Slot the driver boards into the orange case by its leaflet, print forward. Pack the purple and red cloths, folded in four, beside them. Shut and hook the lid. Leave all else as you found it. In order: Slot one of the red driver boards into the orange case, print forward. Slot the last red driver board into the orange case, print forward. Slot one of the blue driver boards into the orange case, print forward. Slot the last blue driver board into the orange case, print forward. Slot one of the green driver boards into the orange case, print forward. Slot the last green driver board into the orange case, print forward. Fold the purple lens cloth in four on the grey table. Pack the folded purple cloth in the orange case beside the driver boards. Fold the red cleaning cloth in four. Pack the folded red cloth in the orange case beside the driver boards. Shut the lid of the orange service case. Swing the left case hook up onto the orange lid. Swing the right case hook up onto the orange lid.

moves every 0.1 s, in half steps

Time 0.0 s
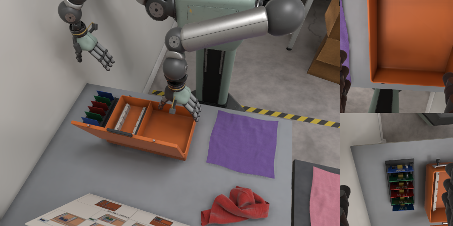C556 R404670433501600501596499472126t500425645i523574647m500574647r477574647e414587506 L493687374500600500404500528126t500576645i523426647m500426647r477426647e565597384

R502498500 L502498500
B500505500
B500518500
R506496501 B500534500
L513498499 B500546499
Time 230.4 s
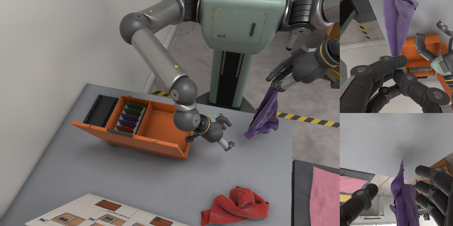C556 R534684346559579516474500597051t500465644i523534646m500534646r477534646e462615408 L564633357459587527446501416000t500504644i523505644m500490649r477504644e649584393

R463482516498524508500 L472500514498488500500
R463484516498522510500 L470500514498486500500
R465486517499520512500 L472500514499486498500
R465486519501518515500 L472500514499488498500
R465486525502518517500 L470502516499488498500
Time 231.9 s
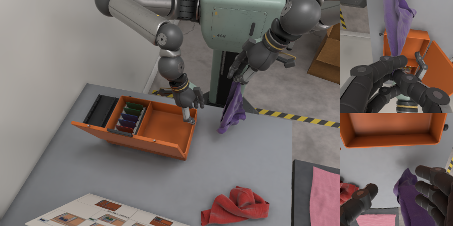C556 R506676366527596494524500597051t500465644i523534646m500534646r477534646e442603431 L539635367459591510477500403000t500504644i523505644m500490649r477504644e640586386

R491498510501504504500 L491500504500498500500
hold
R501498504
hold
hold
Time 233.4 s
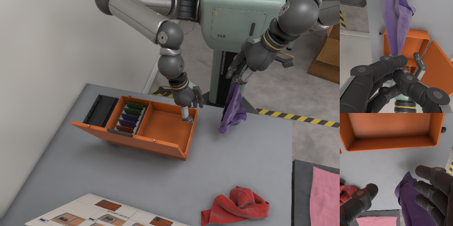C556 R506676366525597494525500597051t500465644i523534646m500534646r477534646e442602432 L539635366459591510478500403000t500504644i523505644m500490649r477504644e639586386

hold
hold
hold
hold
hold
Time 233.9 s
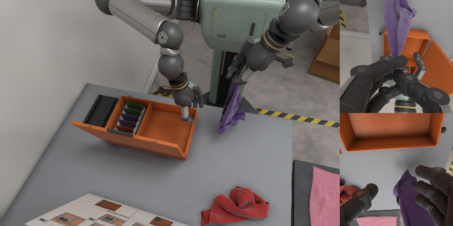C556 R506676366525597494525500597051t500465644i523534646m500534646r477534646e442602432 L539635366459591510478500403000t500504644i523505644m500490649r477504644e639586386

hold
R504498501 L506504501
R508500502500500502500 L510510500
R513500499 L517518498e515506499
R517500496501500504500 L526526494
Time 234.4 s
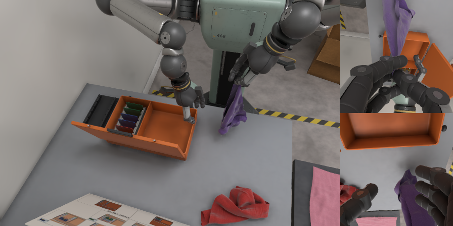C556 R507676366524597494525500597051t500465644i523534646m500534646r477534646e443602431 L541638366459591510478500403000t500504644i523505644m500490649r477504644e641587386

R524502495501500504500 L535538492
R528504494501500504500 L543548490500498500500
R530504493501500506500 L548552487
R532506493501500506500 L550554487
R532508493503500507500 L553554486
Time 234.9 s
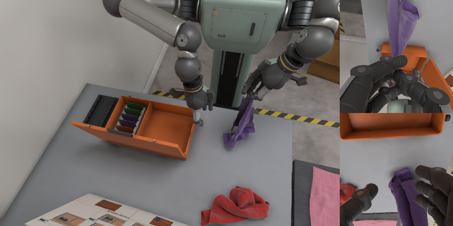C556 R515678364519598495525500597051t500465644i523534646m500534646r477534646e451600424 L553652362459591509478500402000t500504644i523505644m500490649r477504644e652595385

R530508495503502505500 L555554486
R530508495501502504500 L555556484
R528510496501502506500 L553554484e537530507
R528512496501500506500 L551552485
R530512497501500506500 L550554487
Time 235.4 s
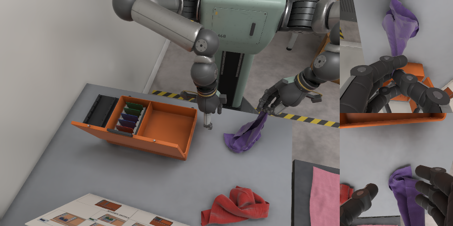C556 R523681362513599496526500597051t500465644i523534646m500534646r477534646e460600418 L568667358459590510478500402000t500504644i523505644m500490649r477504644e664604386

R530512497501502504500 L550556487
R528514496501502504500 L551556485
R527516498501500506500 L549558485
R527518500503500507500 L546558486
R527518498503502505500 L546558488
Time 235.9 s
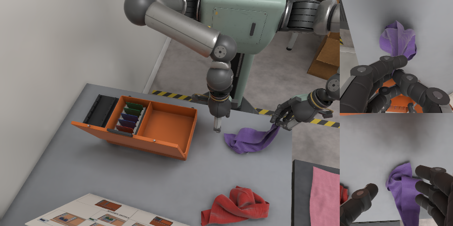C556 R531686361508600498527499596051t500465644i523534646m500534646r477534646e469600412 L582683353459591510478500402000t500504644i523505644m500490649r477504644e673615388

R527518498501502504500 L544558488e522528509
R527520500501500506500 L544558488e519528508
R526522502501500506500 L542560487e519526508
R524522502501502504500 L542560487e517532506
R522520501501502504500 L538552488e518538504
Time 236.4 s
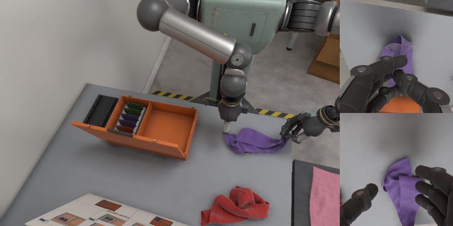C556 R538692360503600500528500596051t500465644i523534646m500534646r477534646e478603407 L594700349459591510478501402000t500504644i523505644m500490649r477504644e679623391

R518516502501500504500 L530544493
R514514503 L524534495
R508510502500500502500 L515524497
R504504501 L507512497
R501500502 L502504500
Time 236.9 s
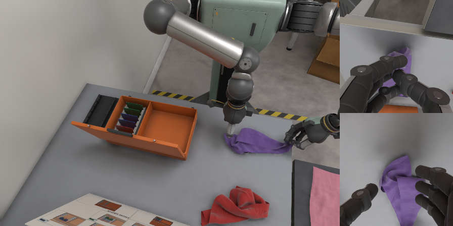C556 R541695360500600500528500596051t500465644i523534646m500534646r477534646e483604405 L599707348459591510478500402000t500504644i523505644m500490649r477504644e681628392

hold
hold
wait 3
R497498503
R495498503 L497496503
hold
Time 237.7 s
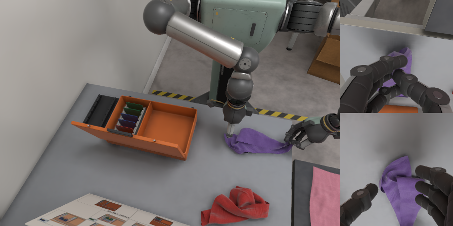C556 R540695360500600500528500596051t500465644i523534646m500534646r477534646e483604405 L598707348459591509478500402000t500504644i523505644m500490649r477504644e681628392

L498498501
hold
R500500502500502500500t500501500i500499500m500499500r500499500
R501502504500504500500t500500501i500500501m500500501r500500501
R503504505500510500500t500503500i500498500m500498500r500498500
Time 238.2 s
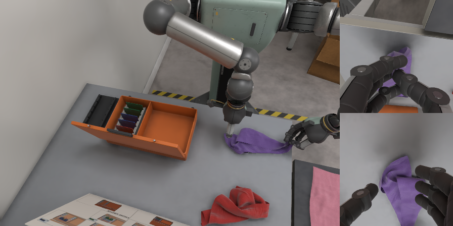C556 R541695360500600500531500595051t500465645i523534647m500534647r477534647e483604405 L598707348459591509478500402000t500504644i523505644m500490649r477504644e681628392

R504510507500518500500t500501500i500499500m500499500r500499500
R508514508500524500500e508508494
R510516509500528500500t500505499i500497500m500497500r500497500e511500496
R510516509500528500500t500501500i500499500m500499500r500499500e513496499
R510518511500528500500t500501500e509504496
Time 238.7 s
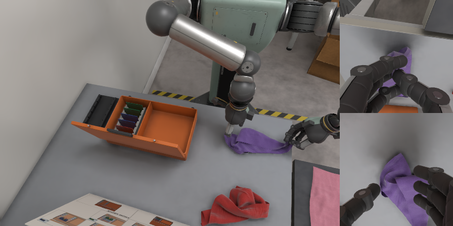C556 R543700362500600500552500585046t500468644i523532646m500532646r477532646e485605404 L598707348459591509478500402000t500504644i523505644m500490649r477504644e681628392

R510516511500528500500t500506500i500497500m500497500r500497500
R510516509500530498500t500500501i500499500m500499500r500499500
R510518509500528498500t500504500i500497500m500497500r500497500
R508516510500528500500t500498500i500499500m500499500r500500501
R508514510500526500500t500498500m500500501r500500501
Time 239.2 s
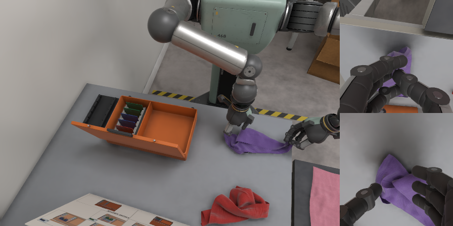C556 R546704364500600500573500568041t500470645i523530646m500529646r477530647e486609401 L598707348459591509478500402000t500504644i523505644m500490649r477504644e681628392

R506512508500520500500m500501500r500501500
R503508505500512500500
R501502504500506500500
hold
hold
hold
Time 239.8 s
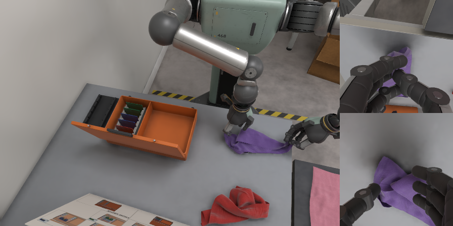C556 R547706364500600500578500562044t500469645i523530646m500530646r477530647e486611400 L598707348459591509478500402000t500504644i523505644m500490649r477504644e681628392

R501500502500496500500t500503500i500497500m500497500r500496500
R508500502498492500500t500502500i500499500m500499500r500499500
R514500503498488500500t500506499i500497500m500497500r500497500
R518502504500482500500t500502500r500498500
R518506504500480500500t500503500
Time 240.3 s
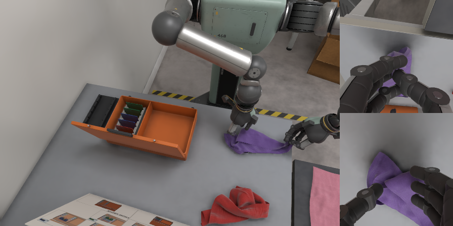C556 R550707364500600500571500571037t500472644i523527646m500528646r477527647e489611400 L598707348459591509478500402000t500504644i523505644m500490649r477504644e681628392

R516508504500478500500t500507498i500496499m500496499r500495499
R514512503500478500500t500500501i500500501m500499500r500499500
R514514503500478500500i500500501
R512516503498478500500t500497501i500501500
R510520502498480500500
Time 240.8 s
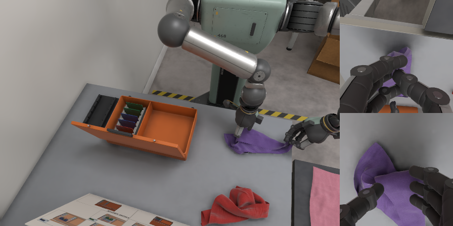C556 R554711365500600500555500584035t500473645i523526647m500526646r477526647e493613399 L598707348459591509478500402000t500504644i523505644m500490649r477504644e681628392

R507528504500486500500t500499500
R508536502e516516493
R505534503
R501524502
R499514504
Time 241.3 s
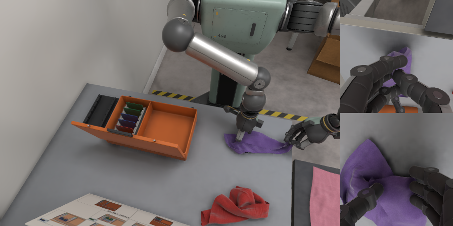C556 R556719365500600500551500586036t500473645i523526646m500526646r477526647e496616397 L598707348459591509478500402000t500504644i523505644m500490649r477504644e681628392

hold
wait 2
R500502502
R500506500
R500506500m500500501
hold
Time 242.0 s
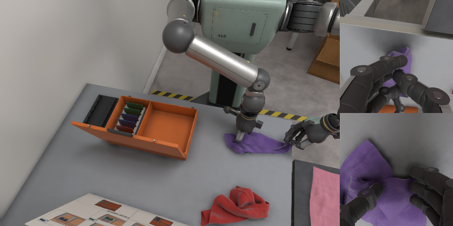C556 R556720365500600500551500586035t500473645i523526646m500526647r477526646e496617397 L598707348459591509478500402000t500504644i523505644m500490649r477504644e681628392

Rt500502500i500499500m500499500r500499500
hold
Rt500508498i500497499m500496499r500497499
Rt500512497i500494499m500494499r500494499
Rt500513496i500494499m500493499r500493499
Rt500510497i500494499m500494499r500493499
Rt500507498i500495499m500494499r500494499
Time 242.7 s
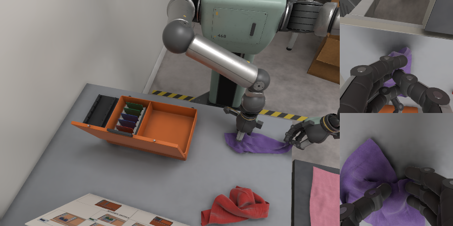C556 R556720365500600500551500586016t500485642i523520645m500519645r477520645e496618397 L598707348459591509478500402000t500504644i523505644m500490649r477504644e681628392

Rt500505499i500496500m500495499r500495500
Rt500504499i500496500m500495499r500495500
Rt500504500i500496500
Rm500496500r500496500
Rt500504500i500497500m500496500
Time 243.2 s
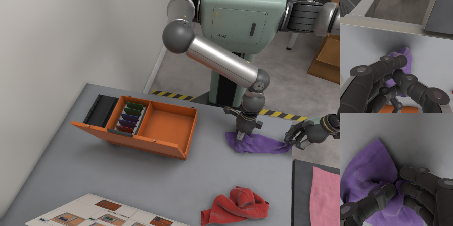C556 R556720365500600500551500586007t500490642i523513645m500515645r477514645e496618397 L598707348459591509478500402000t500504644i523505644m500490649r477504644e681628392

Rt500504499i500497500m500495500r500496500
Rt500505498m500494499r500496499
Rt500505498i500497499r500496499
Rm500494498r500496499
Rt500504499m500494499
hold
Rt500504499i500499500
Rr500498500
Ri500498500m500493498
Rt500505498
Rr500498499
Ri500499500
hold
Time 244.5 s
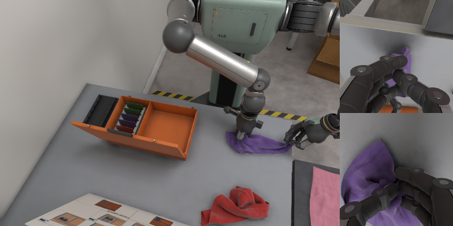C556 R556720365500600500551500586002t500494641i523507644m500513646r477508645e496617397 L598707348459591509478500402000t500504644i523505644m500490649r477504644e681628392

hold
Rr500498500
hold
R498498501 L499496504
R498490501m500492498 L497492503
R495478503i500499500 L495488503499502498500
R495468503 L495484503497502495500
R493462504500498500500t500505498r500498499 L495480505497502493500
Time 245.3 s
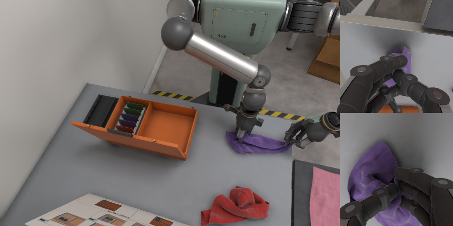C556 R555715365500600500551500586000t500495641i523507644m500512646r477507645e495615398 L598705348461592509477500403000t500504644i523505644m500490649r477504644e680627392

R493460504500496500500i500499500 L495480505
R493460504500492500500m500493498 L493480503499502496500
R491460504500490500500r500499500 L493480503499502496500
R487462503500488500500 L495480503499502494500
R485462503500488500500t500505498 L495480503
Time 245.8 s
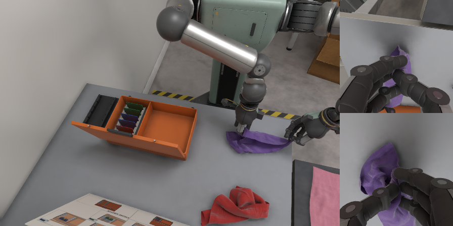C556 R553705365500600500543500590000t500495641i523506644m500512647r477506644e492608401 L597700348466593509476500403000t500504644i523505644m500490649r477504644e678624390

R485464505500488500500i500499500 L495480503497500495500
R485464505500486500500 L497480503497500495500
R483464504500488500500m500492497 L497480503499502496500
R481466504500490500500r500498500 L495482503499502496500
R485478505500492500500 L495488503499500496500
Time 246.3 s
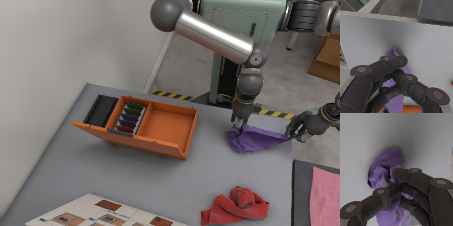C556 R549696366500600500534500594000t500495642i523505644m500512647r477506645e489602404 L596695348469595508475500403000t500504644i523505644m500490649r477504644e676621389

R491486502500494500500t500506498 L497492503
R495492503
L500496502
Ri500499500m500491497
Rr500498499
hold
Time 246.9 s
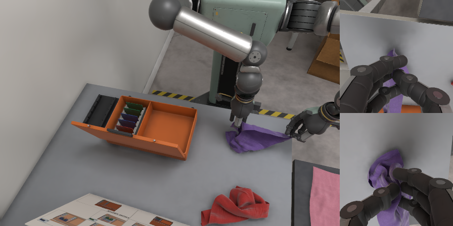C556 R548695366500600501532500595000t500495642i523504644m500512647r477505645e488601405 L596695348470595508475500403000t500504644i523505644m500490649r477504644e676620389

R498492501498500500500t500506497m500490497 L497492503
R496484501499500498500 L497482503499502498500
R491468502499500496500 L495468503499502496500
R487456503499498496500i500499500e485476519 L493458503499500494500
R485450503497498495500 L493450503497500493500e478462497
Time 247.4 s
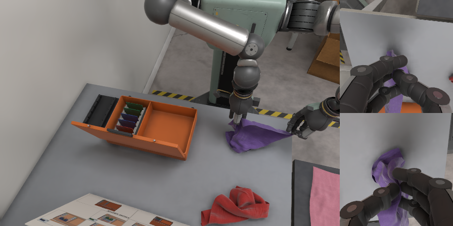C556 R546688366503600499531500595000t500495642i523504644m500512647r477505645e485598408 L595688348473596507474500403000t500504644i523505644m500490649r477504644e674617388

R485448503497498495500 L493446503498502491500e475452500
R485446503499500494500 L493446503498502491500e473448502
R485446503499498494500t500507497 L494446501497502493500e472448506
R485446503497498495500 L494446501497502493500e471444510
R485446503497498495500 L493446503497502493500e469450509
